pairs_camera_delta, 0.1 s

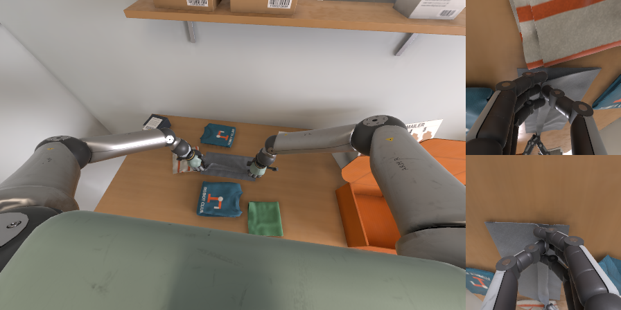R 112 93 859, -12 38 92, -12 91 -39, 0, tips 0 -3 143, 23 -5 144, 0 10 150, -23 -5 144. L -165 60 880, 29 40 87, 13 -92 38, 0, tips 0 6 143, 23 -3 145, 0 -11 147, -23 -2 144. Base. Head 7 57. Camera 1633, 0 -54 -84

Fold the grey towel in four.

R: position x=-2 y=+10 z=+4 rotation rx=+0.4 ry=-0.4 rz=+0.3 thumb thumb_x=+0 thumb_y=+6 thumb_z=-3 middle middle_x=+0 middle_y=-15 middle_z=-7 ring ring_x=+0 ring_y=+1 ring_z=+0 | L: position x=-1 y=+11 z=+4 rotation rx=-0.1 ry=-0.6 rz=-0.2 thumb thumb_x=+0 thumb_y=-5 thumb_z=-2 index index_x=+0 index_y=+0 index_z=+0 middle middle_x=+0 middle_y=+7 middle_z=-2 ring ring_x=+0 ring_y=+0 ring_z=+0 | base forward=+0 left=+0 turn_left=+0.0 | head pan=+0.1 tilt=+0.0
